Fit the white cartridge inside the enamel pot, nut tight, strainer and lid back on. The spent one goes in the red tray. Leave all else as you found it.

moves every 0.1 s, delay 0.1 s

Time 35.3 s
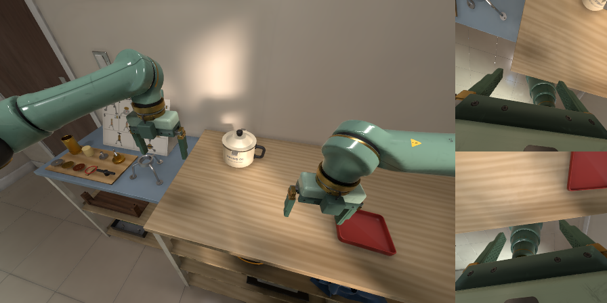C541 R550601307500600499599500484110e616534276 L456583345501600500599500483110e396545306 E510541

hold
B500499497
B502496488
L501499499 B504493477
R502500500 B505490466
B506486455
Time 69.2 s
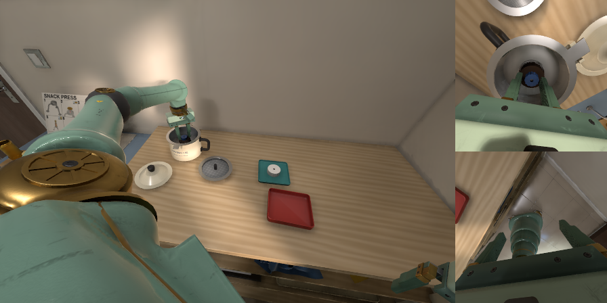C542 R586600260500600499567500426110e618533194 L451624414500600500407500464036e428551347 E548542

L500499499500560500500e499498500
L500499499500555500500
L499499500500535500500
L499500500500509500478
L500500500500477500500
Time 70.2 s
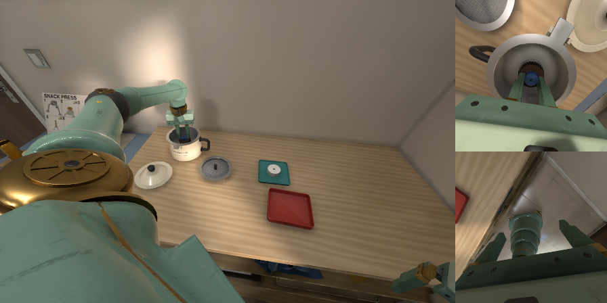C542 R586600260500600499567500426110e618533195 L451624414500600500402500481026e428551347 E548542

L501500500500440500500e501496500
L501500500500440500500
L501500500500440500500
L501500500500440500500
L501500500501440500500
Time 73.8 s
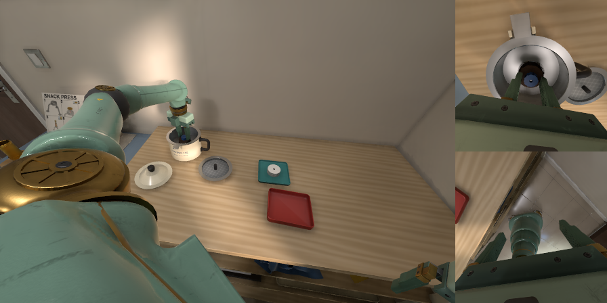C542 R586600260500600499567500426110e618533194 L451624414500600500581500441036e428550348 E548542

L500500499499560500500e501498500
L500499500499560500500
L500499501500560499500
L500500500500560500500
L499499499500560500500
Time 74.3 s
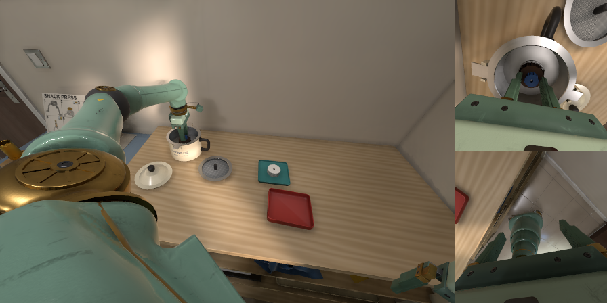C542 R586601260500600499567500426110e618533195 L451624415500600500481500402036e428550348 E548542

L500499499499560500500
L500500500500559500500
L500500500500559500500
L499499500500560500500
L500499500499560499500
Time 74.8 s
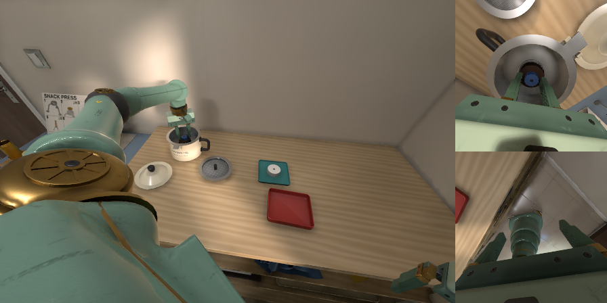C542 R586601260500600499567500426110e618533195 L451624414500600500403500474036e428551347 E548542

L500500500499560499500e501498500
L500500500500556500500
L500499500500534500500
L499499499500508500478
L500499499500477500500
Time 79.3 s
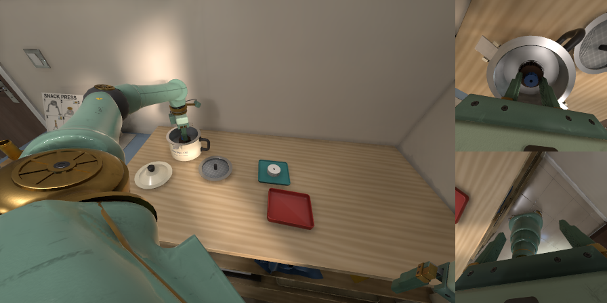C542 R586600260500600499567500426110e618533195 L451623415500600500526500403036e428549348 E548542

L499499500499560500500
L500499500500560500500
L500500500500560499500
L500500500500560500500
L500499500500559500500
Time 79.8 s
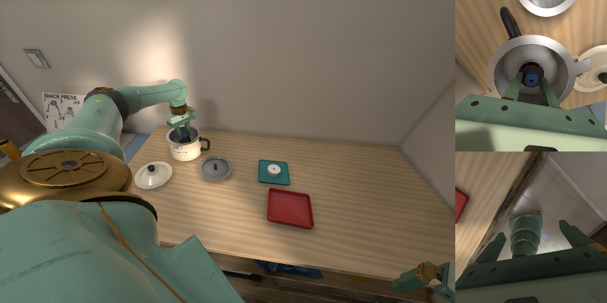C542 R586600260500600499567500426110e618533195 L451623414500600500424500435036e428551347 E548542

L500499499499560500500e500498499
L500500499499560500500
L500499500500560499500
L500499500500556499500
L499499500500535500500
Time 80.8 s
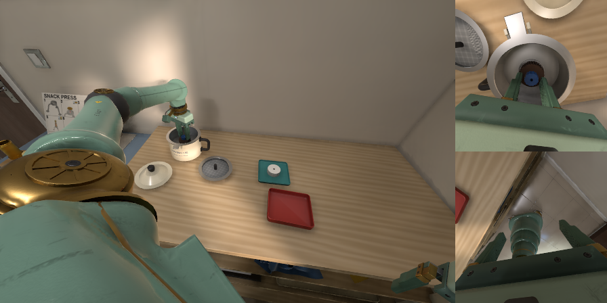C542 R586600260500600499567500426110e618533195 L451623414500600500418500558036e428551347 E548542

L500499500500475500478
L500499500501450500500
L500499500501440500500
L500499500500440500500
L500500500500440500500e502496501
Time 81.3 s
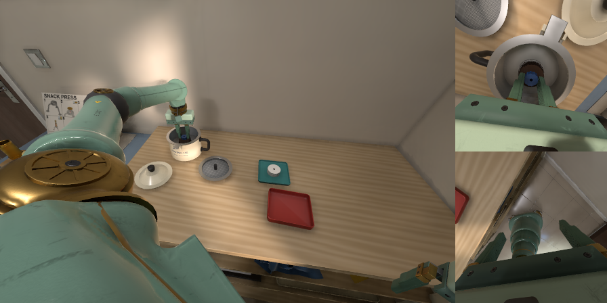C542 R586600260500600499567500426110e618533195 L451623414500600500400500492026e428551347 E548542

L500500499501440501500
L500500499501440501500
L500500499500440500500
L500500499500440500500
L501500500500440500500
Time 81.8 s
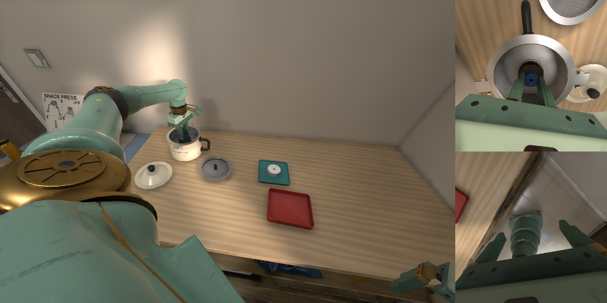C542 R586600260500600499567500426110e618533195 L451623414500600500465500406026e428550347 E548542

L501500500501440500500
L501500500501441500500
L501500500501440500500
L501500500501440500500e501495502
L500500500501440500500
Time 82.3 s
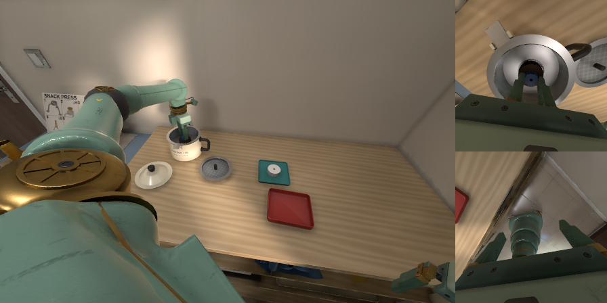C542 R586600260500600499567500426110e618533195 L451623414500600499569499428026e428550348 E548542

L500500500501440501500
L500500500501441501500
L500500500501440501500
L500500500500440501500
L500500500500440501500
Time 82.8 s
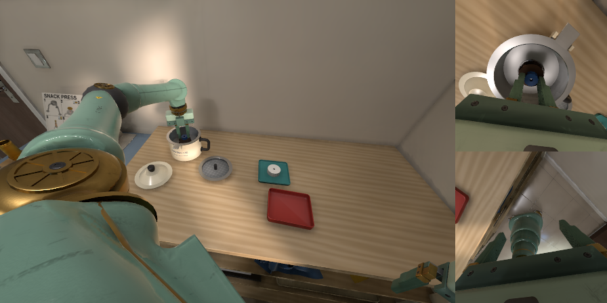C542 R586600260500600499567500426110e618533195 L451623414500600500595500531026e428548348 E548542

L500500500500440501500
L499500500500440500500
L499500500501441500500
L499500500501444501500e501495501
L500497499500465500500
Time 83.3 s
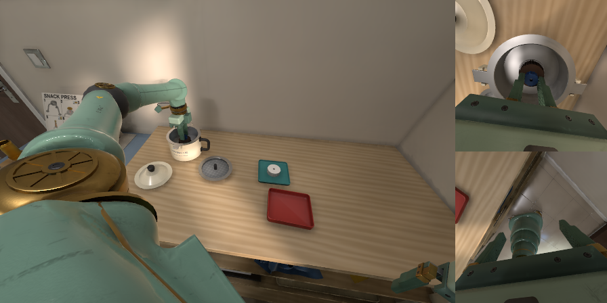C542 R586600260500600499567500426110e618533195 L451623414500600500514500599026e428548348 E548542

L500493500500487500500
L499491500
L499492499
L500495499
hold
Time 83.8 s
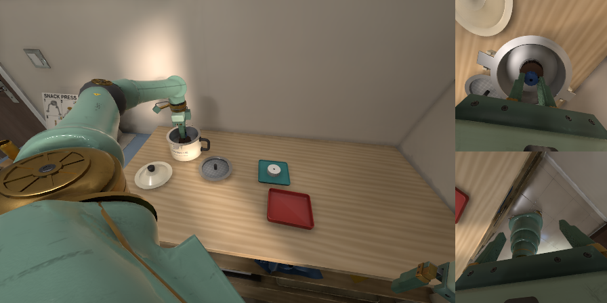C542 R586600260500600499567500426110e618533195 L451619414500600500493500600026e428546348 E548542

hold
hold
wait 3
L500490498500501500500
L501480494500503500500
L502478482500509500500
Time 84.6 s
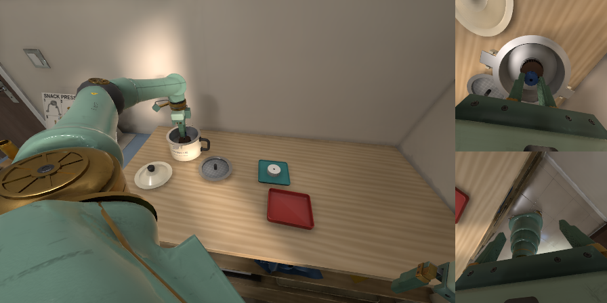C542 R586600260500600499567500426110e618533194 L451617414500600500494500600026e427546347 E548542

L503482468500515500500
L504488458499519499500
L505495452499522499500
L506499450499524500500
L506502450498524500500
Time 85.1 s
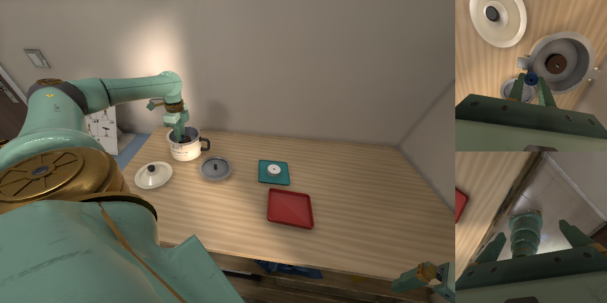C542 R586600260500600499567500426110e618533195 L453610395500600502526498596026e411542338 E548542

L505508455498522500500
L504516462499518500500
L503533475499512500500
L501548486499506499500
L501551494499503499500
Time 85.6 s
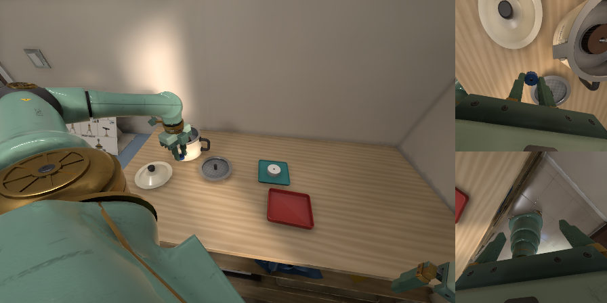C542 R586600260500600499567500426110e618533195 L456621376500600500555500583026e403542330 E548542

L500546499
L499536500
L499527499
L500518499
L500512500
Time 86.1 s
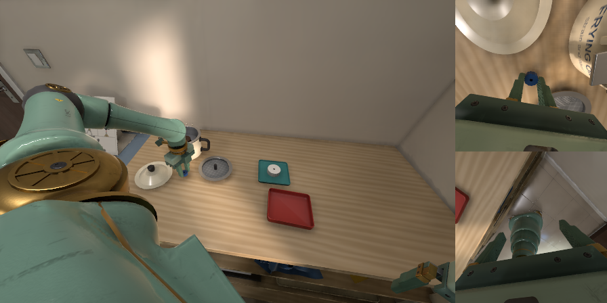C542 R586600260500600499567500426110e618533195 L456642375500600500557500582026e409544336 E548542

L500506500
hold
hold
L500500501
hold
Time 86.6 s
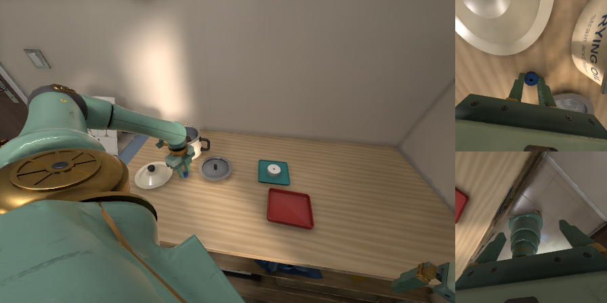C542 R586600260500600499567500426110e618533195 L456643375500600500557500582026e410545337 E548542

hold
hold
L500500500500500500515
L500500500500500500512
hold
hold
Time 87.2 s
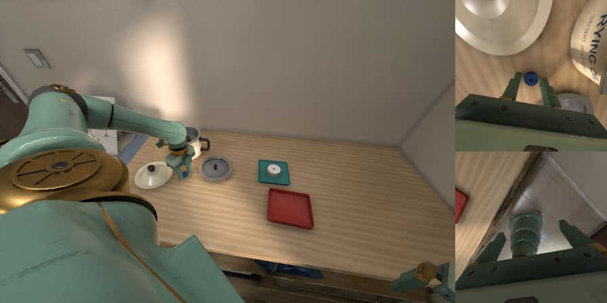C542 R586600260500600499567500426110e618533195 L456643375500600500557500582038e410545337 E548542

hold
L499492499
L499481499
L500464499
L500450500
L499447507500502500500
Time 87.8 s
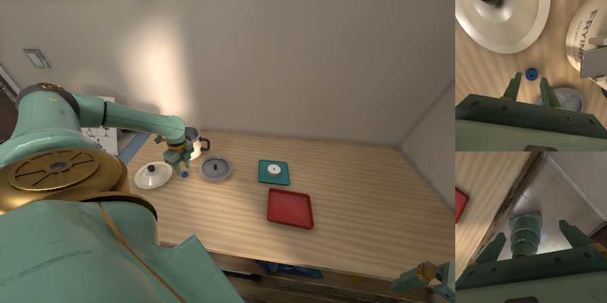C542 R586600260500600499567500426110e618533194 L456635375500600500557500582038e407543334 E548542

L498452517500505500500
L497465532499509501500
L496480545499514501500
L495492553500517500500
L494497556500517500530
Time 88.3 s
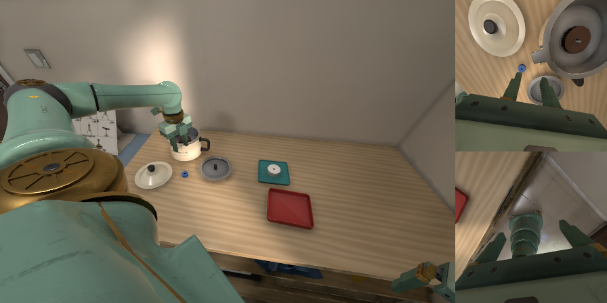C542 R586600260500600499567500426110e618533195 L454613388500600500567500574038e407542334 E548542

L494499550500515500500
L495499542501513500500
L496500531502510501500
L498500521501507501500
L499500511
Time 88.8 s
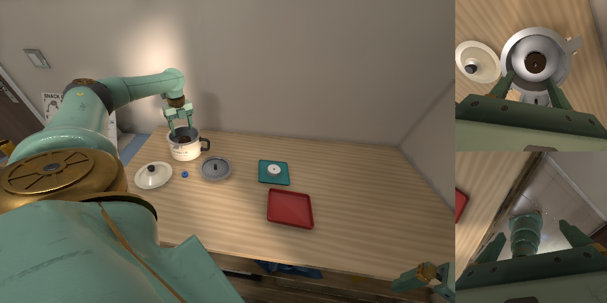C542 R586600260500600499567500426110e618533194 L452613411500600499584500554068e423545345 E548542

L499500504501501500500
hold
hold
hold
hold
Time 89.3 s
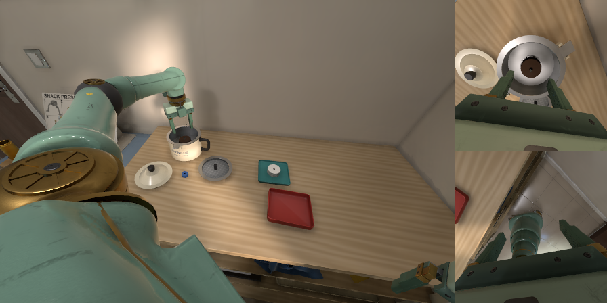C542 R586600260500600499567500426110e618533195 L451613414500600500586500552068e426546347 E548542

hold
L500511500e503499501
L499523500
L500529500
L500530499
L499524499
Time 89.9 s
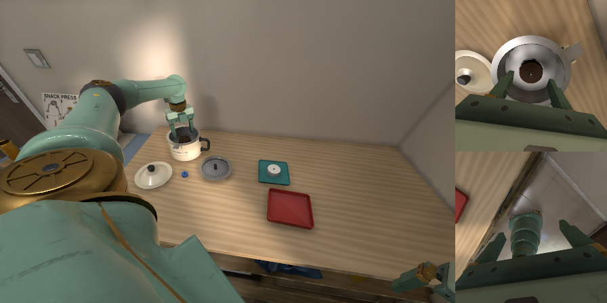C542 R586600260500600499567500426110e618533195 L451621415500600500586500552068e428547348 E548542

L499515500
L500507500
L500502500501500500473
hold
L500499499500500500500
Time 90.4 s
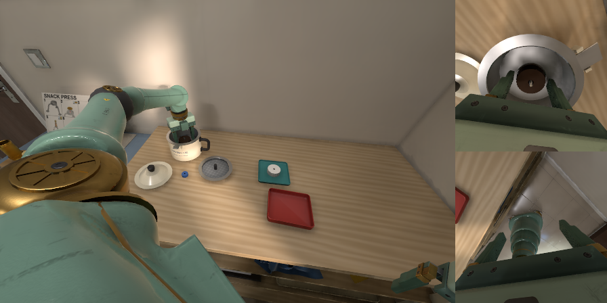C542 R586600260500600499567500426110e618533194 L451629415500600500586500552054e430550348 E548542

hold
L500498500
L500494500
L500487500
L500477499
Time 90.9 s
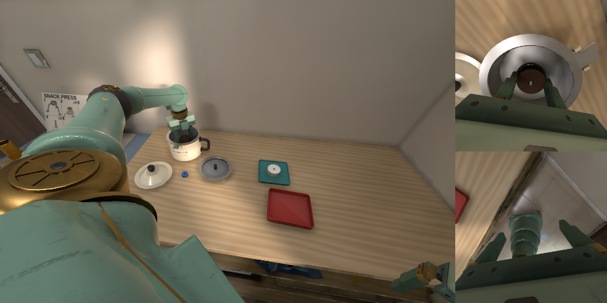C542 R586600260500600499567500426110e618533194 L451627414500600500586500552053e430550348 E548542

L502468498
L509463493500501500500
L519463485499502500500
L532473475499503500500
L542485467499504500500
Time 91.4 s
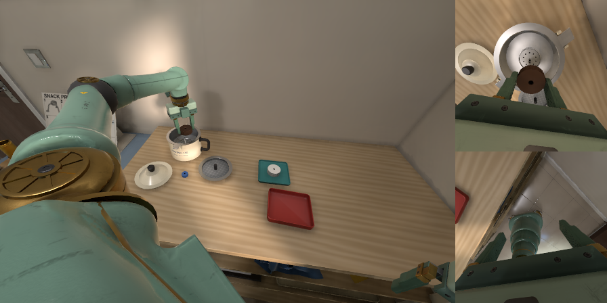C542 R586600260500600499567500426110e618533195 L457610410500600501587499550053e424544346 E548542

L548494462499505500500
L551499460499505500500
L552500460499505500500
L551500460499505500500e514498507
L551501460499505500500e519497509
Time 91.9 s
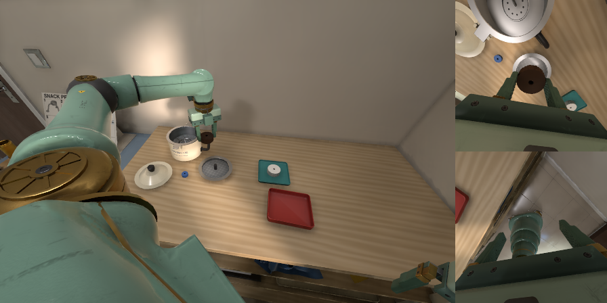C542 R586600260500600499567500426110e618533195 L483607390499600501591500542053e424544346 E548542

L552501460499505499500
L552501460499505499500
L552500460500506500500
L551500460500506500500
L551500461500505500500
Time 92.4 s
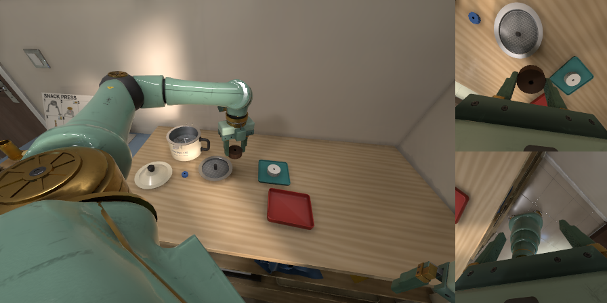C542 R586600260500600499567500426110e618533195 L511608369499600501594500533053e438543352 E548542

L551500461499505499500
L550499461499505499500
L550500461500505499500
L549502463500505499500
L543510467500504500500
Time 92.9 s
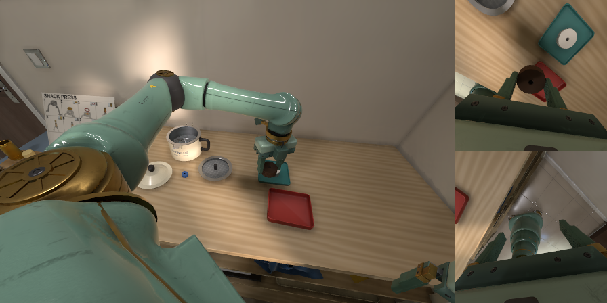C542 R586600260500600499567500426110e618533195 L538608347500600500597500524053e463544355 E548542

L535519473500503500500
L521529483500502499500
L508535493
L500530499500501499500
L498520501
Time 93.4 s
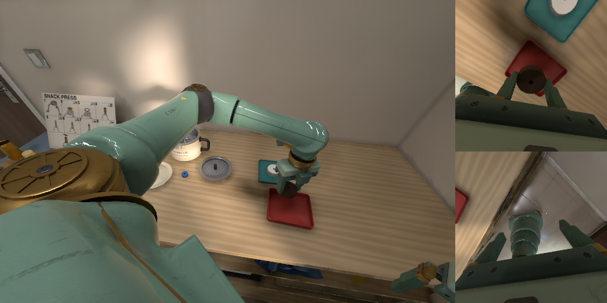C542 R586600260500600499567500426110e618533195 L551621337499600500598501520053e481550351 E548542

L499510500
hold
L499500500
hold
hold
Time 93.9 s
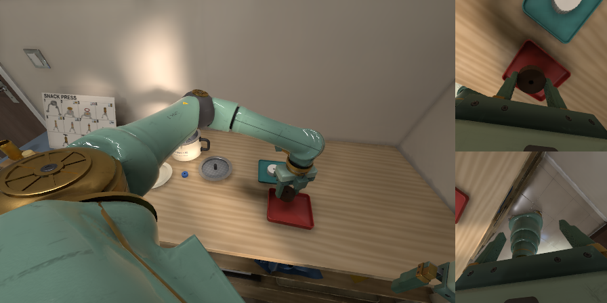C542 R586600260500600499567500426110e618533195 L551625337500600500598500520053e481554351 E548542

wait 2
L503507501
L507515502
L507523501
L505527501
L502524500
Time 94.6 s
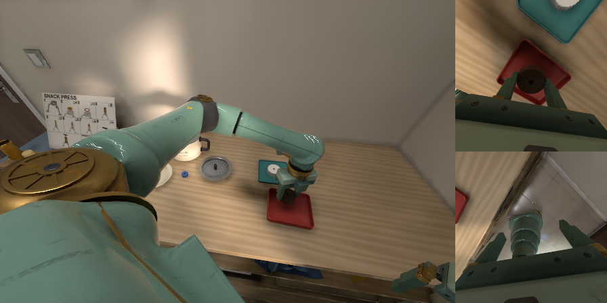C542 R586600260500600499567500426110e618533195 L553631338499600500598501520053e484557349 E548542

L500518500
L500513500
L500510500
hold
hold
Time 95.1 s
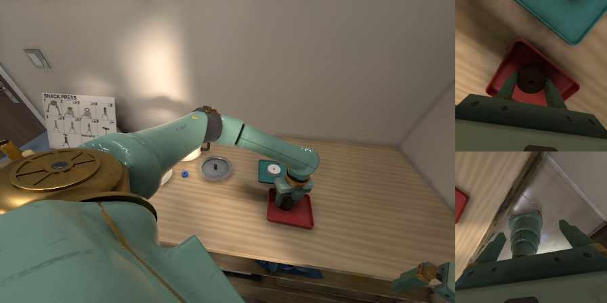C542 R586600260500600499567500426110e618533195 L554641338500600500598500520053e485563347 E548542

L499501499500500500514
L499501499500500500511
L499499500
L499488500
L500475501
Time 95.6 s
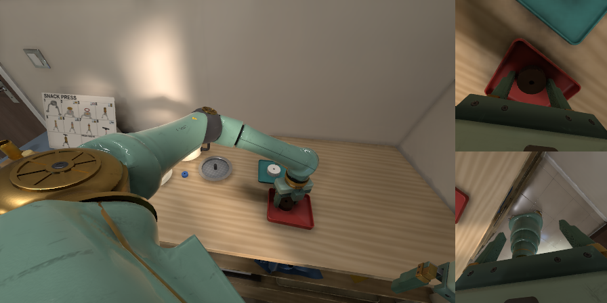C542 R586600260500600499567500426110e618533195 L554641338500600500598500520064e485563347 E548542

L500462507
L498456516500499500500
L496464532
L494478547
L493492557499498501500
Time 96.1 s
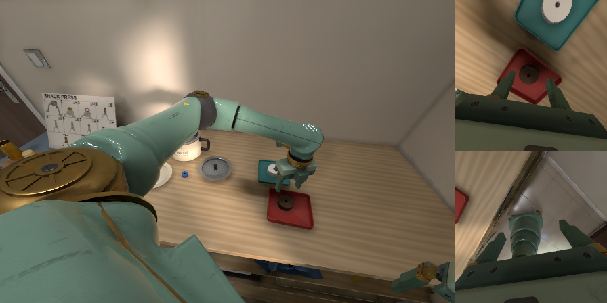C542 R586600260500600499567500426110e618533195 L553623346501600501598499520064e481553351 E548542

L493499561500498500508
L494506553500498500500
L495512541
L497515525
L499514511
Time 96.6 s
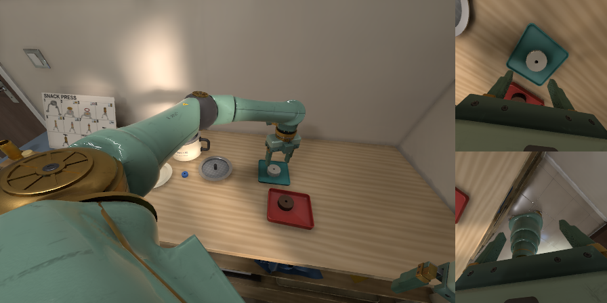C542 R586600260500600499567500426110e618533194 L550624374500600499597501523072e483555350 E548542

L499509503
L500503500
hold
hold
hold
hold
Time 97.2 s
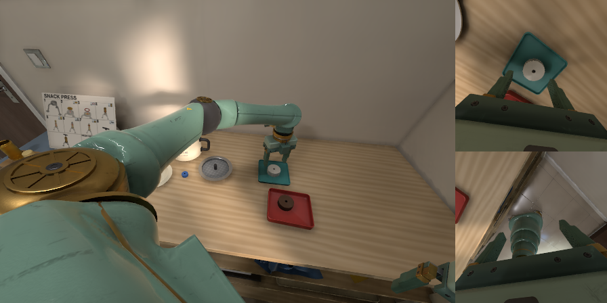C542 R586600260500600499567500426110e618533195 L550628377500600500597500523072e484557349 E548542

hold
L502509501
L504518501501500500500
L504523501
L502523500
L500519500
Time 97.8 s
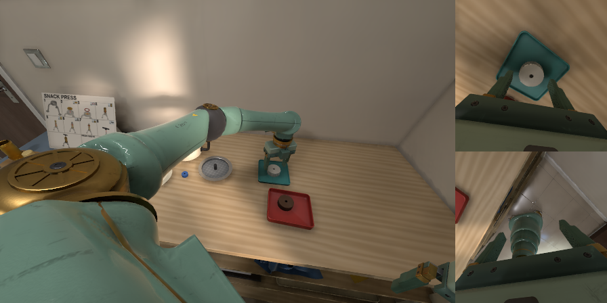C542 R586600260500600499567500426110e618533195 L551636378500600500597500523072e487561347 E548542

L500512500
L500505500
L500501500500500500469
hold
hold
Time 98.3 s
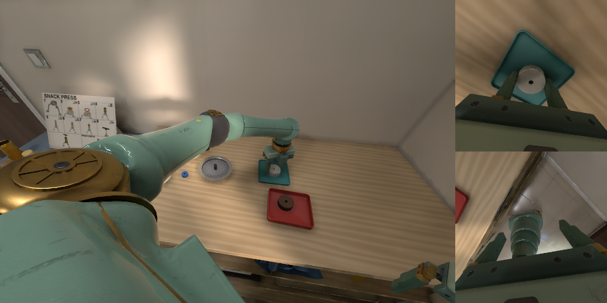C542 R586600260500600499567500426110e618533195 L551641378500600500597500523053e490564345 E548542

hold
hold
L499495499
L499488499
L500479500
L500470500
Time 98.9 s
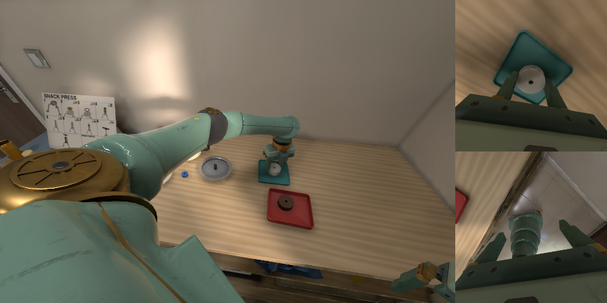C542 R586600260500600499567500426110e618533194 L551637377500600500597500523053e488563346 E548542

L500458499e491475509
L498448500
L486452504500499500500
L473462509
L459476514499498500500
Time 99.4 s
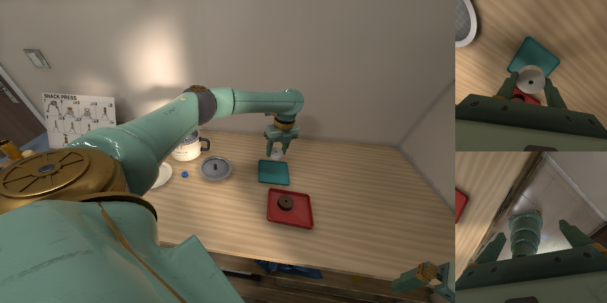C542 R586600260500600499567500426110e618533195 L547615379501600501597499524053e481551351 E548542

L449487518499497500500
L443495520
L441498520499498501500
L441500520499497501500
L442500520500497500500
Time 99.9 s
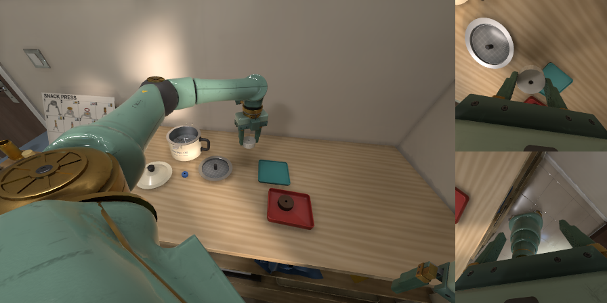C542 R586600260500600499567500426110e618533194 L519610389500600500596499528053e457547354 E548542

L443499520500497500500
L442499520500497501500
L442500520500497501500
L442500520500498500500
L443499520500498500500
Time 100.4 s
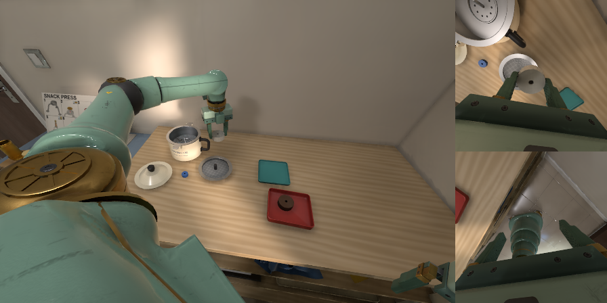C542 R586600260500600499567500426110e618533194 L488610401500600500594499533053e436546351 E548542

L443499520500497500500
L445500520500497501500
L448502519500498501500
L456506515500498500500
L466510512501498500500
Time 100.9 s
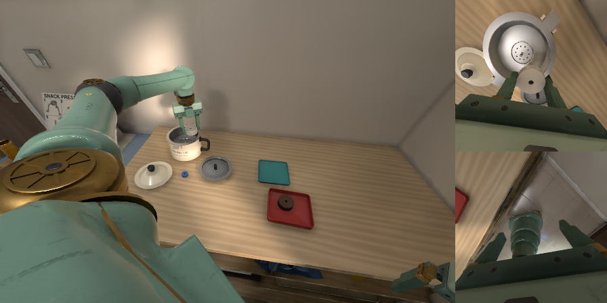C542 R586600260500600499567500426110e618533194 L459611411501600500593500537053e426546347 E548542

L479512507
L491512503
L498507501
hold
hold
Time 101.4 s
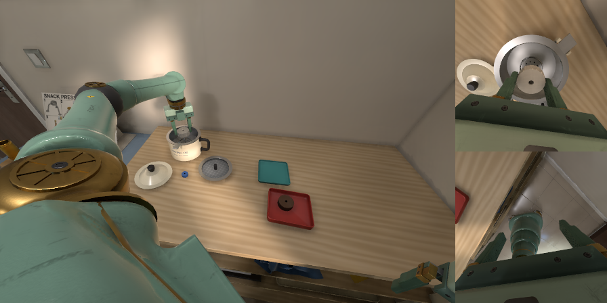C542 R586600260500600499567500426110e618533194 L451616414500600500592499538053e426547347 E548542

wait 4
L500501499
L500503499
L500504500
L500505501
L500505500
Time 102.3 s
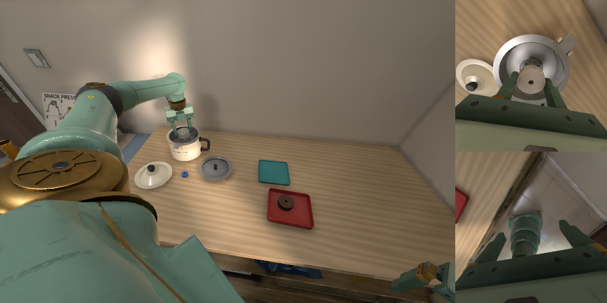C542 R586600260500600499567500426110e618533195 L451617414500600500592499538053e426548347 E548542

L500504500500500501500
L500504500
L500505500
L499505500
L499505499
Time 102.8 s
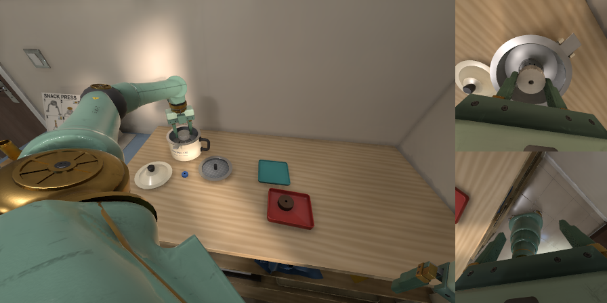C542 R586600260500600499567500426110e618533195 L451620414499600500592500538053e427549347 E548542

L500504499
L500504500
L500505500
L500505499
L500505499
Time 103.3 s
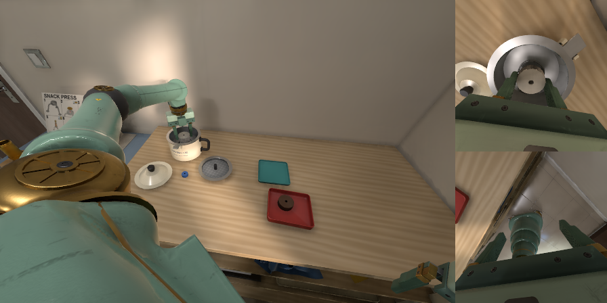C542 R586600260500600499567500426110e618533194 L451623414500600500592500538053e428550347 E548542

L500504500
L500504500
L500505500
L500505499e502499501
L500505499e503498502
